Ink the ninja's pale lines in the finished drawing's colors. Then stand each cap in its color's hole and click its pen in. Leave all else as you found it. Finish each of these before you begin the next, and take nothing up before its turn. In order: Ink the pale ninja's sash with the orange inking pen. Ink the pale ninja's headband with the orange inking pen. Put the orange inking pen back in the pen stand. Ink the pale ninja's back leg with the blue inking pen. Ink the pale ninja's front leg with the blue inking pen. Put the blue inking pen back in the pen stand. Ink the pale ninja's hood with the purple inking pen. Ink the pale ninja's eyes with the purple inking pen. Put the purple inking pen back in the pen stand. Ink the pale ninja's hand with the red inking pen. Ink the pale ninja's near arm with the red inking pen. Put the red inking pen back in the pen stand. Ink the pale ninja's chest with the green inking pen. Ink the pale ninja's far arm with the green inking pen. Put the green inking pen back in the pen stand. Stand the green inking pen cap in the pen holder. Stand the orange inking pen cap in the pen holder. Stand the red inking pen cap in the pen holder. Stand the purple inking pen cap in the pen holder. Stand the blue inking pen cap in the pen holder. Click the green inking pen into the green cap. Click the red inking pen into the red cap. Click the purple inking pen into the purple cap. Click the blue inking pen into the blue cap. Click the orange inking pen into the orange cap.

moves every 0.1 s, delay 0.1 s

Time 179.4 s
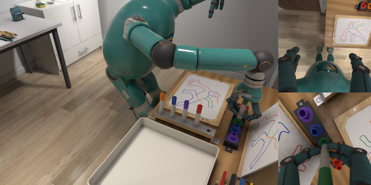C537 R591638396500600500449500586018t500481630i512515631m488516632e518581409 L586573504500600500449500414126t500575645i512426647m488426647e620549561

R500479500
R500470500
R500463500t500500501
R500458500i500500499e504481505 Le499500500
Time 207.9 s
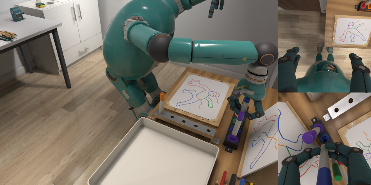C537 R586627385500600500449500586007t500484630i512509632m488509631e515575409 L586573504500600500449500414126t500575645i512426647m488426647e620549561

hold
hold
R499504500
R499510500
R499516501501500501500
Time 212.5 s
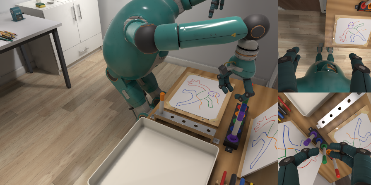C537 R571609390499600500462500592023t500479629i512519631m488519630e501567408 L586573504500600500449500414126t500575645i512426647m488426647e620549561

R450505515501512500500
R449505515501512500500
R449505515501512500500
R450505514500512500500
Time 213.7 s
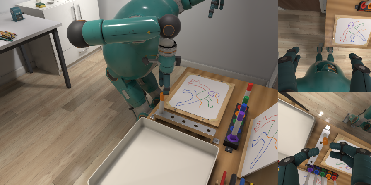C537 R519614406500600499504500600023t500479629i512519631m488519630e446567423 L586573504500600500449500414126t500575645i512426647m488426647e620549561

R499500501
hold
hold
hold
R500504500
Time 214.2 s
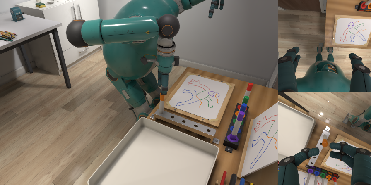C537 R518614407500600499505501600023t500479629i512519631m488519630e446567423 L586573504500600500449500414126t500575645i512426647m488426647e620549561

R499510500
R499519500
R500528500
R500534500
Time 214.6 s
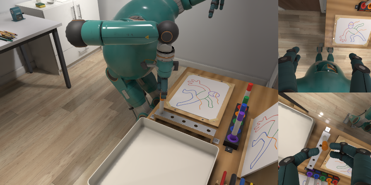C537 R517620407500600500505500600023t500479629i512519631m488519630e445567424 L586573504500600500449500414126t500575645i512426647m488426647e620549561

R499536500
R500534500
R500529500e502503498
R500522500
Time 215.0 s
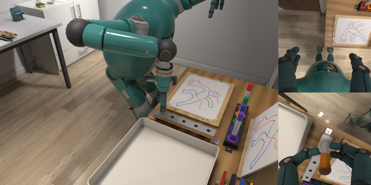C537 R517636407499600500505500600023t500479629i512519631m488519630e446567424 L586573504500600500449500414126t500575645i512426647m488426647e620549561

R500514500t500504500i500495499m500496500
R500509500t500505500m500495500
R500507500i500495500
R500504500t500503500i500495500m500495500
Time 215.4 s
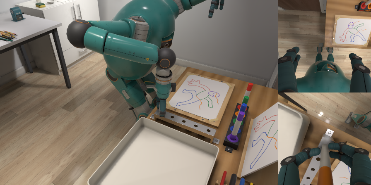C537 R518642406500600499505501600016t500483629i512516630m488516631e447567423 L586573504500600500449500414126t500575645i512426647m488426647e620549561

R500503500501500500500t500503500i500495500m500495500
Ri500495500m500495500
Rt500498500i500495500m500495500
Rt500498500i500500499m500495500
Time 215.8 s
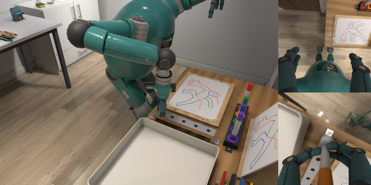C537 R518642406500600500505500600010t500484629i512512631m488511631e447567423 L586573504500600500449500414126t500575645i512426647m488426647e620549561

Rt500502499i500498499m500499499
Rt500506497i500496497m500497497
Rt500510495i500493496m500494495
R499503500t500509495i500492495
Rt500509496i500491496m500492496
R499502500
R499497500i500490495
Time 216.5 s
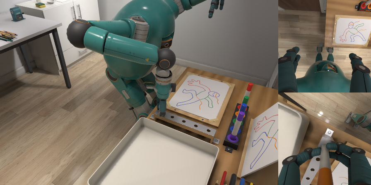C537 R518642407500600500505500600008t500486629i512511631m488510630e447567423 L586573504500600500449500414126t500575645i512426647m488426647e620549561

R499491500t500509495
R500478500t500508496i500492495m500494496
R501468501t500506497i500493496m500495497
R508463508500498500500
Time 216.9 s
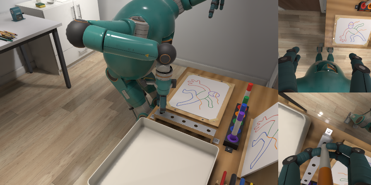C537 R518635407500600500505500600008t500486629i512511631m488509631e446567424 L586573504500600500449500414126t500575645i512426647m488426647e620549561

R517464515500495500500t500507496
R529470520500493500500
R539478521500493500500t500508495i500492495m500494496
R547487515500491500500t500507496
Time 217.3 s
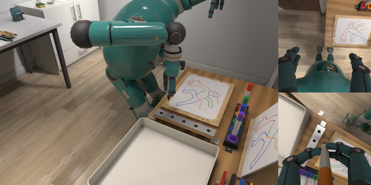C537 R525622412500600500499500600008t500485629i512511631m488509631e451567421 L586573504500600500449500414126t500575645i512426647m488426647e620549561

R551495508500488500500i500493496m500495497
R553499503500488500500
R553500501500490500500e554498487
R554500500500490500500
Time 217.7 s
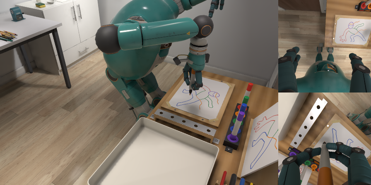C537 R549618416500600500481500598008t500485629i512511631m488509631e473567411 L586573504500600500449500414126t500575645i512426647m488426647e620549561

R554499500500490499500i500492495
R553501501500491499500t500508495i500491494m500494496
R553501499500490499500t500509495i500490494m500493496
R551504495500489500500
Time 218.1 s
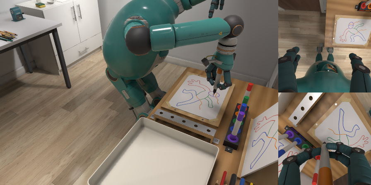C537 R573618416500600500467500594008t500486629i512511631m488509631e497567408 L586573504500600500449500414126t500575645i512426647m488426647e620549561

R548509491499490500500
R540514485499491499500e536508508
R530517481500492499500e526508507
R519515483500495499500e518506505
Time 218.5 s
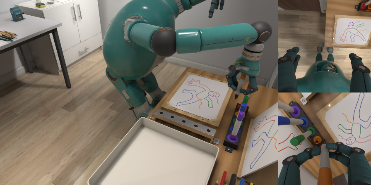C537 R593622411499600500453500588007t500486629i512511631m488509631e517571411 L587573504500600500449500414126t500575645i512426647m488426647e620549561

R512511487499497499500
R507506492499498499500t500508496i500491495m500494497
R503505496t500506496i500492495m500496497
R501503499
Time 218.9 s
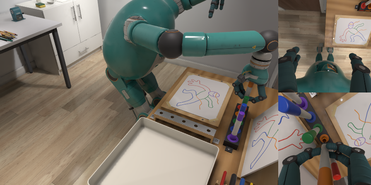C537 R598626406500600500449500586008t500486629i512511631m488509631e523573412 L586573504500600500449500414126t500575645i512426647m488426647e620549561

hold
hold
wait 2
R500505500
R500510500500500501500
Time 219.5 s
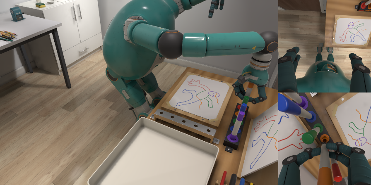C537 R598627406500600500449500586008t500485629i512511631m488509631e523573412 L586573504500600500449500414126t500575645i512426647m488426647e620549561

R500517501
R500520501501500501500
R500519500
R500517500
